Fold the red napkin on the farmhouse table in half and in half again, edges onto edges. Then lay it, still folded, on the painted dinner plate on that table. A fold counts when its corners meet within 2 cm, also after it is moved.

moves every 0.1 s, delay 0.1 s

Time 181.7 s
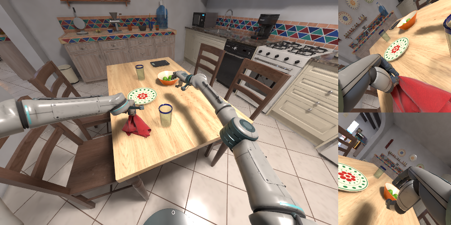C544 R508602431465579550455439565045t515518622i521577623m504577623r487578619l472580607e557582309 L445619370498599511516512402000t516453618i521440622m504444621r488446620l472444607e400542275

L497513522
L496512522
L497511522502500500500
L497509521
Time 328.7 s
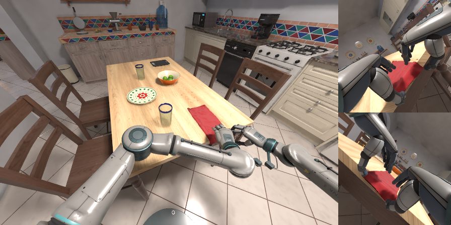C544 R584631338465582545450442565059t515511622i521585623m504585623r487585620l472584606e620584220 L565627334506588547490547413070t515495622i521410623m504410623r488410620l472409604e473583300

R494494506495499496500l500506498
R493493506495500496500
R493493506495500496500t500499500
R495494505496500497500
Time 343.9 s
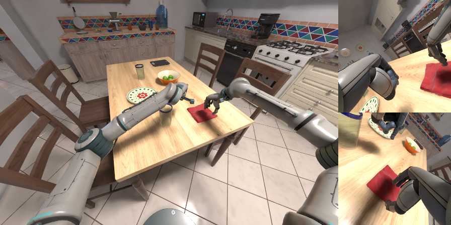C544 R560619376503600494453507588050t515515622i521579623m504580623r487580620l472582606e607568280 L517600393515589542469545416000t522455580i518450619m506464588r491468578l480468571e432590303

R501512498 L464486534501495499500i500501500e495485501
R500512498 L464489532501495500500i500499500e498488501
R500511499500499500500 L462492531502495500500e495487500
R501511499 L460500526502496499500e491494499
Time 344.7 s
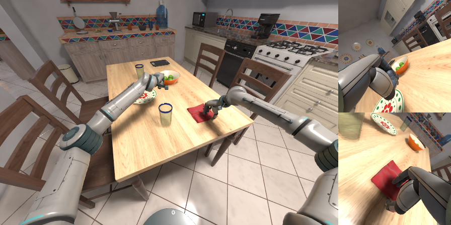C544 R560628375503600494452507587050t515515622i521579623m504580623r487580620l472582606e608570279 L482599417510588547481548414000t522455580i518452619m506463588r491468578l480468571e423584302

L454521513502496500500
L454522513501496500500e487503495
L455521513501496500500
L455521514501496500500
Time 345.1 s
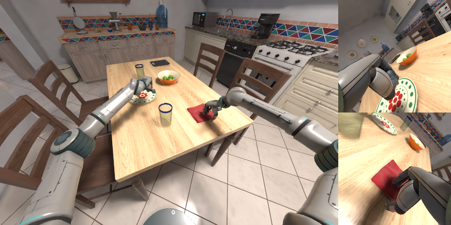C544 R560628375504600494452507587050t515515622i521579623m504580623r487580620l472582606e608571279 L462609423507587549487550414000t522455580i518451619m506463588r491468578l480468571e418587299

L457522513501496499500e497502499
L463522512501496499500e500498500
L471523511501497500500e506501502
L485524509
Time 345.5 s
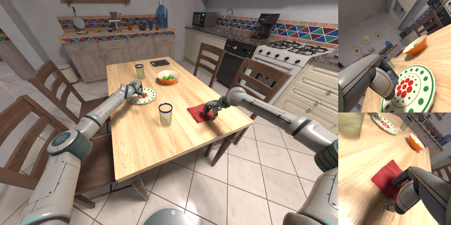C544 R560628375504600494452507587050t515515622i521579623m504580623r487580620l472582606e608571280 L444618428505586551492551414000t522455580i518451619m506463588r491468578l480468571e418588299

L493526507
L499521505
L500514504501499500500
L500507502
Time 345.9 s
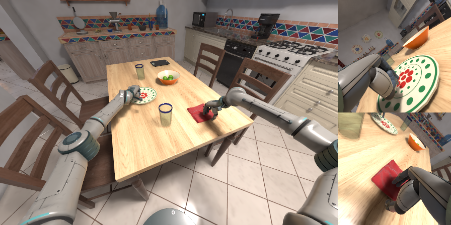C544 R560629375504600494452507587050t515515622i521579623m504580623r487580620l472582606e608571279 L441628431505586551492551414000t522455580i518451619m506463588r491468578l480468571e424591301

hold
hold
R500503500 L502502500
R500507500 L504505501
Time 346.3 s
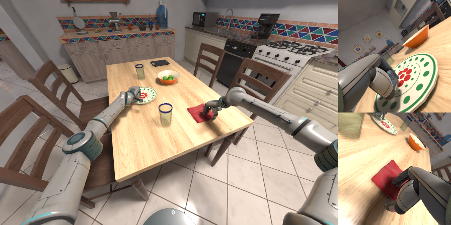C544 R560629375503600494452507587050t515515622i521579623m504580623r487580620l472582606e608571280 L442629431505586552493552415000t522455580i518451619m506463588r491468578l480468571e424591301

R500510500e501506499 L505509501
R500511500 L505510501
R500510500 L503509500
R500509500 L501508500
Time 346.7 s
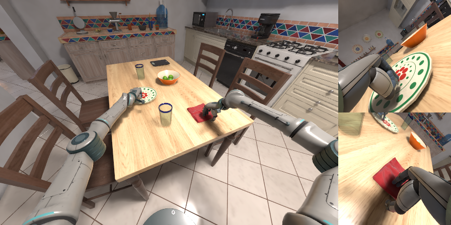C544 R560633375503600494452507587050t515515622i521579623m504580623r487580620l472582606e608572280 L443633432505586552493552415000t522455580i518451619m506463588r491468578l480468571e427593301

R500507500 L500506500
R500504500 L501504500
R500504500
hold
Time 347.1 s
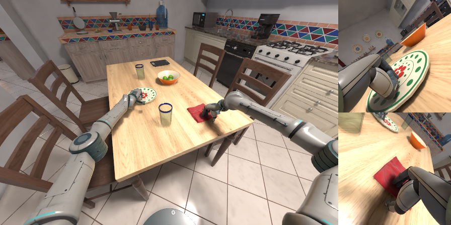C543 R560634375503600494452507587049t515515622i521579623m504580623r487580620l472582606e608573280 L443634432505585552493552415000t522455580i518450619m506463588r491468578l480468571e428593302

hold
L500504501
L500505501
Ri499501499
L500505501499500500500
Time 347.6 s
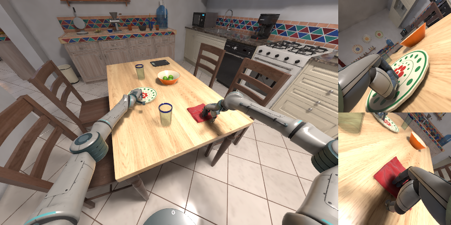C543 R560634375503600495452506587049t515515622i521579623m504580623r487580620l472582606e608573281 L444634432505585552493552415000t522455580i518449620m506463588r491468578l480468571e428594302

Ri500501500m500501500
Li500502499
hold
Rm501501501
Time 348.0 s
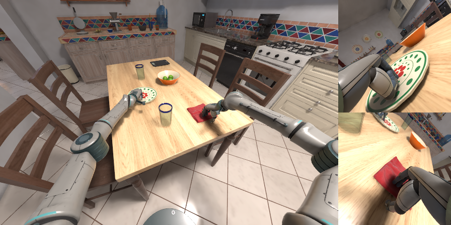C543 R560634375503600495452506587050t515515622i521580623m504580622r487580620l472582606e608573281 L444634432505585552493552415000t522455580i517449620m506463588r491468578l480468571e429593302

Li500501500
R500503498 L499505500i500499500
R500504495499501500500 L499504498i500501500
R500504489499503500500m500501501 L499504497i500502499
R501504480499504500500 L499504496
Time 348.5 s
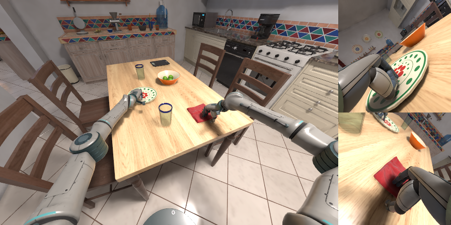C543 R560634374503600495453506588051t515515622i521580623m504581623r487580620l472582606e609573278 L444635431505585552493552415000t522455580i517446620m506463588r491468578l480468571e426594302

R502505474498505500500 L500504494i501505498
R502505472498506500500m500498500 L500503493i501507498
R501505471498506500500 L499503493i501508498
R501506471498506500500m500497500 L500503493i501508498
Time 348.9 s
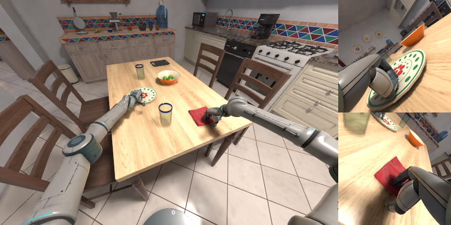C543 R560634363502600495460505592052t515515622i521580623m504583623r487580620l472582606e615573269 L444635429505585552493552415000t522455580i517446620m506463588r491468578l480468571e421595300

R501505470498506500500m500497500 L500503493
R502506470497506500500m500496500 L499504493i501509497
R502506471497505500500 L499504493i501508497
R502506471m500496500 L499504493
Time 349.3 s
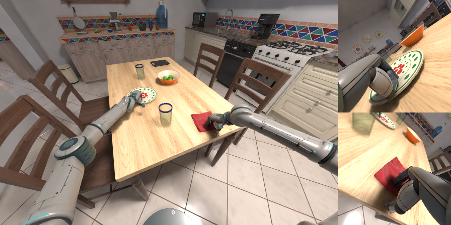C543 R561634351502600495468505595051t515515622i521580623m504582623r487580620l472582606e619575259 L444634426505585552493552415000t522455580i518450619m506463588r491468578l480468571e416595297

R502506470498502499500m501496500 L500504493
R503506471497502500500m501496500 L500504493
R502506475497502500500 L500504494t499501500
R502506481m500496500 L499505495
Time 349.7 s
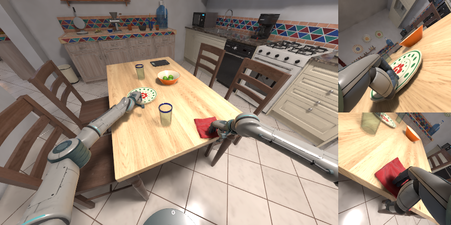C543 R562634340502600495471505596051t515515622i521580623m504581623r487580620l472582606e621579249 L444634423505586552493552415000t522454579i518453618m506463588r491468578l480468571e412596296

R501506487
Lt498501501
Ri500499500 Lt498502501i500503499
Li500502499
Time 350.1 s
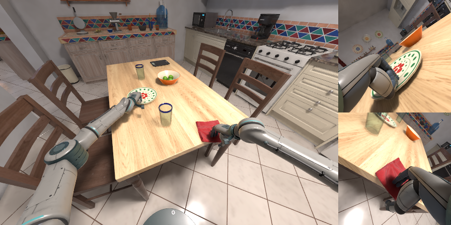C543 R562634335502600495472505596050t515515622i521580623m504580622r487580620l472582606e622580246 L444634422505586551493551415000t521454579i518453618m506463588r491468578l480468571e412596295

Li500501499
Rm500498501 L499505499
L499505498i500502499
L499505497i500501500
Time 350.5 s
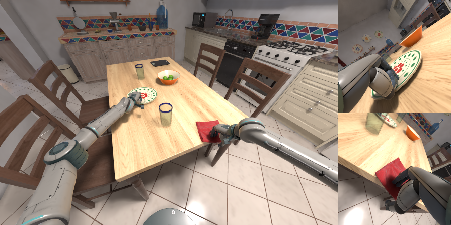C543 R562634335502600495472505596049t515515622i521580623m504579623r487580620l472582606e622580246 L444634422505586551493551415000t521454579i518453618m506463588r491468578l480468571e411596295

L499505495t499503501i499500500
L500505494i500502499
Rm500499501 L500505494i501503498
L499505495
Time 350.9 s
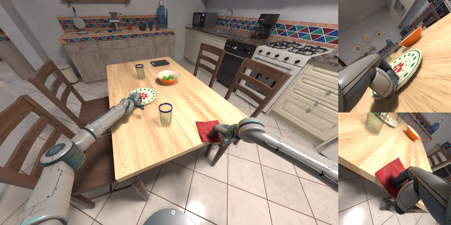C543 R562634335502600495472505596049t515515622i521580623m504579623r487580620l472582606e622580246 L444634419505586551493551415000t521455580i518453618m506463588r491468578l480468571e409596293

L499505496i500502499
hold
L500505499i500502499
Lt498503502i501504499
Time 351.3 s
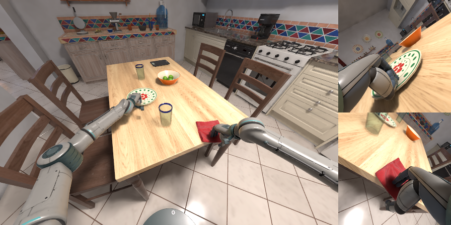C543 R562634335502600495472505596049t515515622i521580623m504579623r487580620l472582606e622580246 L444634418505586551493551415000t521455580i518454617m506463588r491468578l480468571e408596293

Rm500500501 Li501505498
Li501505498
Li501506497
R501505499
R501501498 L499506499
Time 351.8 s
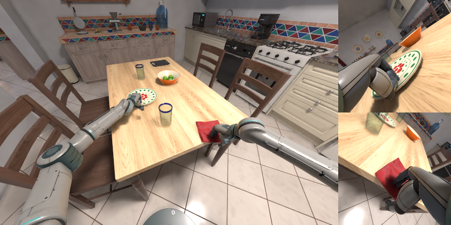C543 R562634335502600495472505596049t515515622i521580623m504580623r487580620l472582606e622580246 L444634418505586551493552415000t521455580i519456617m506463588r491468578l480468571e408596293

R501496499 L499506497i500506497
R501488501m500499500 L499506495i500504498
R503480504500499500500m500500499 L499506494t499503502i500506497
R511480510501496501500 L499506494i499504498
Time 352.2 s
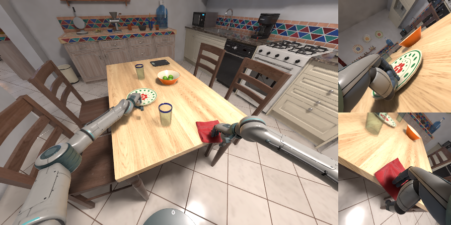C544 R562630335502600494472507596049t515515622i521580623m504579624r487580620l472582606e622580245 L444634417505586551493552415000t521455580i520457617m506463588r491468578l480468571e406597291

R520483518503494502500 L499506493i500503498
R527486526504492502500 L499506493i501504498
R531487530505490502500 L500506494
R532487531505489502500 L499506496
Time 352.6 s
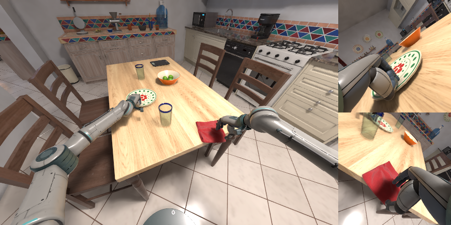C544 R572623344500600498462502592050t515515622i521580623m504580623r487580620l472582606e621579246 L444634414505586551493552415000t521455580i520457616m506463588r491468578l480468571e404597290

R533488530505489502500 L499505497i499503498
R534488531505489502500 L499501498
R533489531506489502500 L500496499
R532489530506489502500 L499491499i500501499
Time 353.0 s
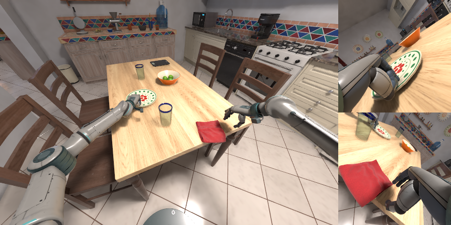C544 R586617357495600504447494584050t515515622i521580623m504580623r487580620l472582606e620576253 L444634413505586551493551414000t521456580i519458615m506463588r491468578l480468571e403596289

R531489528505490502500 L500485498t500499500i499499501
R525490522504492502500e493495522 L500478496t500498499i498493504
R518493516503495501500e494498517 L500473493i498492504
R509498507502498500500e498501508 L500470488
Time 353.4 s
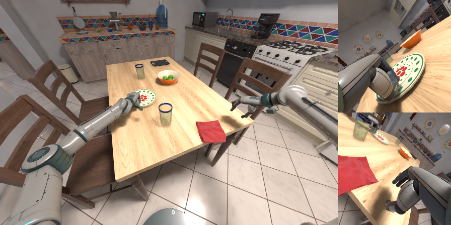C544 R598613368491599510436487576050t515515622i521580623m504580623r487580620l472582606e617573262 L444626412505586551493551415000t521456580i519455618m506463588r491468578l480468571e400592288

L500469485e487488491
R500500499500500500500 L500474485e489492492
R500500500 L500482489i500499500
R500500501 L500490495
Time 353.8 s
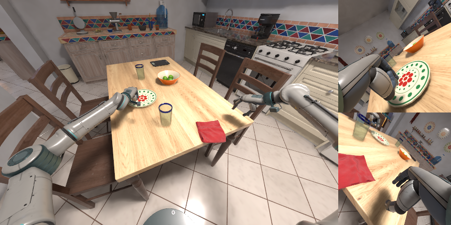C544 R599613369490599511435486575050t515515622i521580623m504580623r487580620l472582606e617574263 L444614406505586551493551415000t521456580i518451619m506463588r491468578l480468571e395588285

hold
hold
hold
Lt500499502i500496501m500500501
Lt499503516i499482504m499495508r500499507l500500502
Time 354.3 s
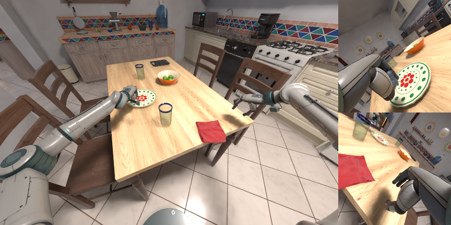C544 R599613369491599510435486575050t515515622i521580623m504580623r487580620l472582606e617574263 L444613405505586551493551414000t521456581i518450620m506463588r491468578l480468571e395587284

Lt496523536i500463503m498473528r498489527l498495516
Lt494545538i502455499m498454533r497457542l495474531
Lt495548525i504468497m499447525r494441535l492449530
Lt498534508i504480496m500461509r496444516l494442514
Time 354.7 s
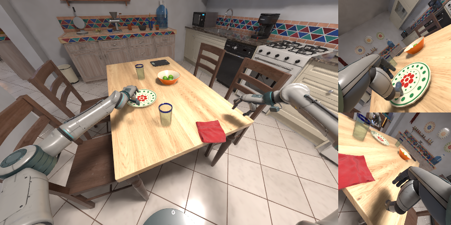C544 R599613369491599510435486575050t515515622i521580623m504580623r487580620l472582606e617574263 L444613405505586551493551414065t516493622i519405621m504421622r486432620l475444602e395587284

Lt499517500m500477501r501469501l497456498
Lm500487499r502485497l500482495
Lt500502499i499500500m500496499r502491497l500493497
L504497498t500489500i500511503m500507500r501506498l500502501
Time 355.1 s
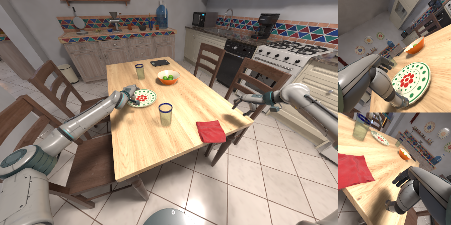C544 R599613369491599510435486575050t515515622i521580623m504580623r487580620l472582606e617574263 L444613405505586551493551414093t515509622i521397619m504397623r487398620l472403601e395587284

L510492493m500511500l500505502
L519484487500501501500t500493500m500505500l500502501
L527477481499501501500t500496500i500502501m500504500l500502501
L533473477498501500500t500499500i500503501m500501500l500501501
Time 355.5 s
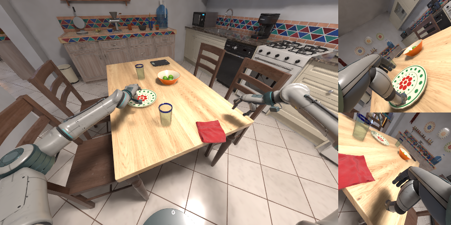C544 R599613369491599510435486575050t515515622i521580623m504580623r487580620l472582606e617574263 L450608401504586551492551415078t515499622i521407622m504406623r488407619l472406602e395586284

L536472476t500494500i500505501m500502500e504488505
Re500498500 L536471476499501500500t500498500i499500500e506489506
L537471475498501500500t500493500i500502500m500503500e508487508
L537471475498501500500t500502500i500498500m500501500
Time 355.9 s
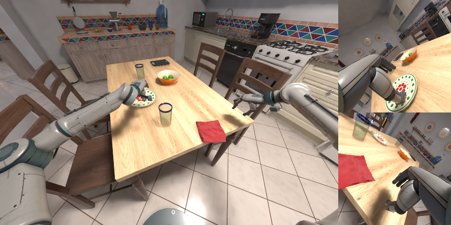C544 R599613369491599511435486575050t515515622i521580623m504580623r487580620l472582606e617574263 L468594389505587549491549413071t515494622i521410622m504408623r488407619l472408603e397579287

L536472475
L537475476498501500500m500499500
L538481476498502501500i500499500
L541490476498502501500e519489512
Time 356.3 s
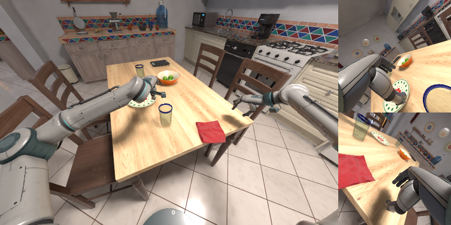C544 R599614369491599510435486575050t515515622i521580623m504580623r487580620l472582606e617574263 L484584378506588547490547412074t515497622i521408622m504408623r488407619l472408603e403571291

L543501476498501500500
L545508477498501500500
L544511477498502500500
L545512477498502500500e529495513
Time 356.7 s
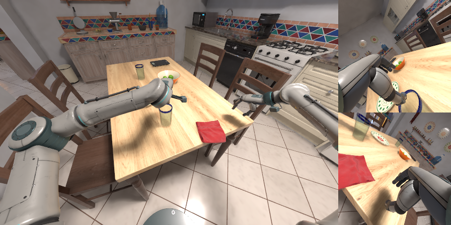C544 R599613369491599510435486575050t515515622i521580623m504580623r487580620l472582606e617574263 L503585368506589544488545411074t515497622i521408622m504408623r488407619l472408603e413567297

L545512477498502500500e532497513
L545513477498502500500e535497512
L545513477498502500500e535497510
L544516477498501500500e535497508
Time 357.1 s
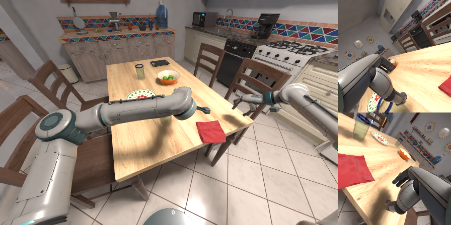C544 R599613369491599510435486575050t515515622i521580623m504580623r487580620l472582606e617574263 L520591359507591542485542411074t515497622i521408622m504408623r488407619l472408603e424566301

L541520478498501501500e537501507
L538526479498502501500
L535529480
L534531481499501500500
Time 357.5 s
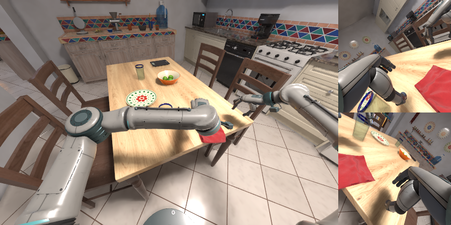C544 R599613369491599510435486575050t515515622i521580623m504580623r487580620l472582606e617574263 L540602348507592539483540410074t515497622i521408622m504408623r488407619l472408603e443567304

L535532480498501500500
L535532481
L533530482499502500500e533516497
L529527485e529517496
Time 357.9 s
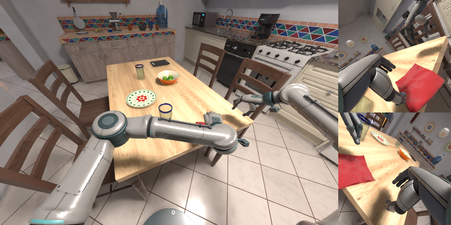C544 R599613369491599510435486575050t515515622i521580623m504580623r487580620l472582606e617574263 L555615340507593537482538409074t515497622i521408622m504408623r488407619l472408603e459572304

L525523489e526514495
L522520492e521513495
L519518494e518513495
L515514496e515509495
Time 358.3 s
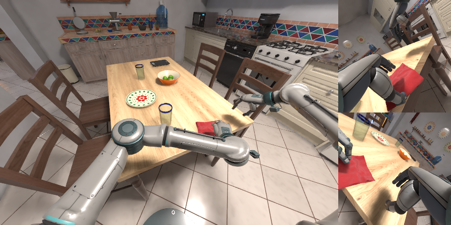C544 R599613369491599511435486575050t515515622i521580623m504580623r487580620l472582606e617574263 L565625336507593537481538409074t515497622i521408622m504408623r488407619l472408603e469579302

L510510498e510505497
L506505499
hold
hold
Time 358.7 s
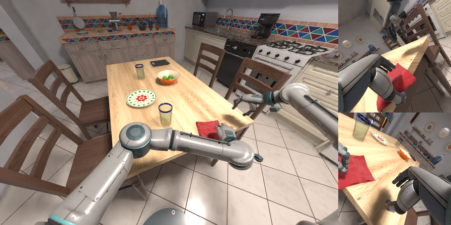C544 R599613369491599510435486575050t515515622i521580623m504580623r487580620l472582606e617573263 L568627335508593537481538409074t515497622i521408622m504408623r488407619l472408603e472579300

hold
L500501500
L500503499504500499500
L499506498508500498500
L499509496512500497500
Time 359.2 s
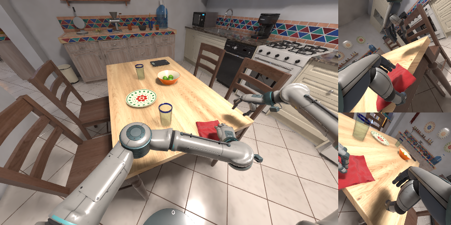C544 R599613369491599510435486575050t515515622i521580623m504580623r487580620l472582606e617573263 L568628335509591541481542411074t515497622i521408622m504408623r488407619l472408603e472579300

L499512496516500497500
Re500499500 L499515498517500497500e511504495
L498517500516500497500e508512496
L497517504514500497500e504517497
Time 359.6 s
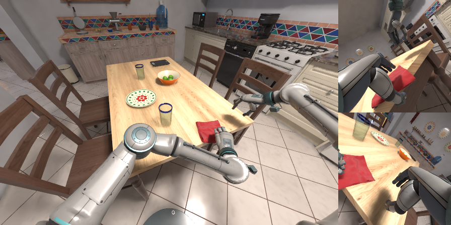C544 R599613369491599511435486575050t515515622i521580623m504580623r487580620l472582606e617574263 L567633334513579560484562423074t515497622i521408622m504408623r488407619l472408603e476582299

L496514509511500497500e501521498
L494508515e491519502
L492504519e488513504
L494500518500500500500e492506503
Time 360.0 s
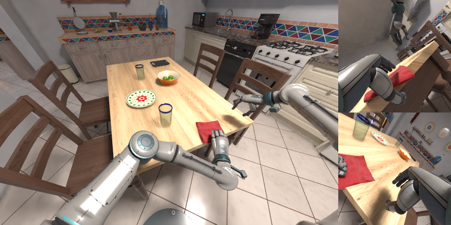C544 R599613369491599510435486575050t515515622i521580623m504580623r487580620l472582606e617573263 L565638340515570570486572432074t515497622i521408622m504408623r488407619l472408603e473589299

L495499514t500499500r500503500l500502501
L497497506t500494500i500503501m500501500
L499494500t500495500i500505501m500504500r500505500l500504501
L501493497t500497500i500502500m500501500r500503500
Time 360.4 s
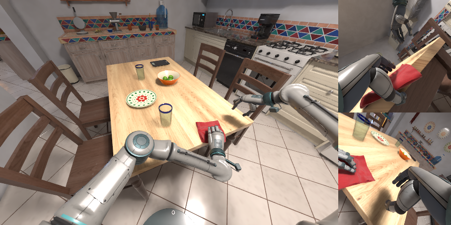C544 R599613369491599510435486575050t515515622i521580623m504580623r487580620l472582606e617574263 L564637344515570570486572432070t515494622i521410623m504408623r488410619l472409604e471589300

L501493496t500494500i500503501m500502500r500504500l500504501
L501493496t500498500i500504500m500505500r500503500l500499500
L500494497m500505500r500505500l500504501
L499494499t500499500i500503500m500505500l500501500
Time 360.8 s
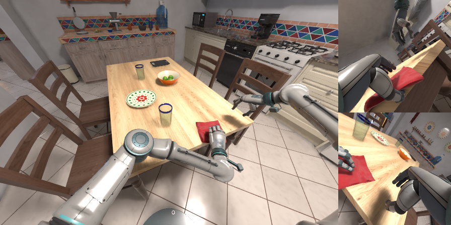C544 R599613369491599510435486575050t515515622i521580623m504580623r487580620l472582606e617574263 L564634343515570570486572432061t515489622i521415623m504413623r488414619l472412605e471587300

L498493500i500504500m500505500r500504500l501506502
L499493500t500497500i500504500m500505500r500503500
L499494500t500497500
L499496501t500497500l500501500
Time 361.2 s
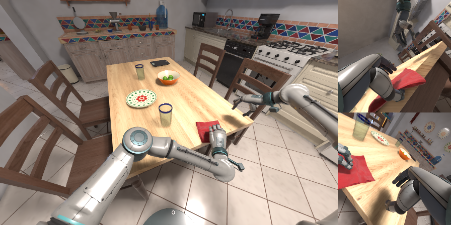C544 R599613369491599511435486575050t515515622i521580623m504580623r487580620l472582606e617574263 L564632342515570570486572432054t515488622i521419623m504419623r488419619l473418606e471585301

Lt500497499i500502500m500502499r500506500l500505501
Lt500499500i500501500m499500500r499500500l499500500
Lt500497499i500502500m500502500r500505500l500505501
Lt499500500i500499500m500499500r500497500l500497499
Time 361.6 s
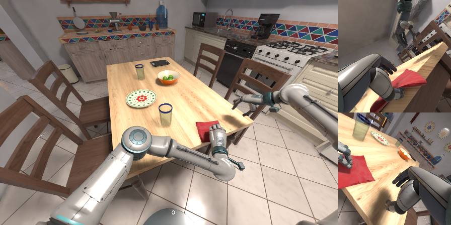C544 R599613369491599510435486575050t515515622i521580623m504580623r487580620l472582606e617574263 L563631343515570570486572432049t515485622i521421623m504421623r487422619l472420607e470585301

hold
hold
Lt500501500l501500500
Lt500499500r500504500l500504501
L500500499t501495499i500502500m500501500r500505500l500505501
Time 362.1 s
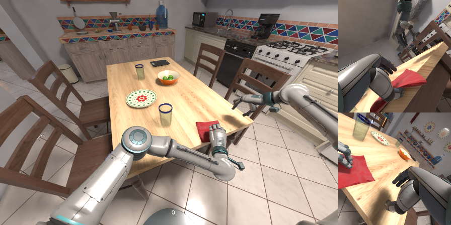C544 R599613369491599510435486575050t515515622i521580623m504580623r487580620l472582606e617574263 L563631343515570570486572432050t515485622i521420623m504420623r487420619l473418606e470585301

L500501498499500500500t500495500i500504500m500504500l500499500
L500502498i500505500m500505500l500502500
L500502498498500501500i500505500m500505500r500504500l500504501
L499502498t500498500i500505500m500504500l500502500
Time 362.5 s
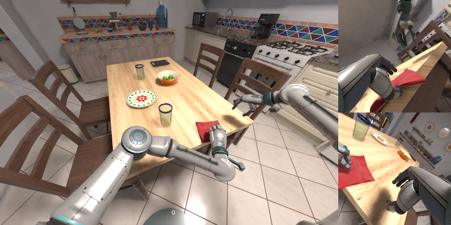C544 R599613369491599510435486575050t515515622i521580623m504580623r487580620l472582606e617574263 L563632342515571569486571431041t515480622i521424623m504424623r487424619l472422607e470585301

L499502499499500500500t500497500i500506500m500504500r500505500l500506501
L500503499499500500500t500496500m500504500
L500503498498500501500t500496500i500506500m500504500r500505500l500505500
L500502497498500501500t500496500i500504500m500504500
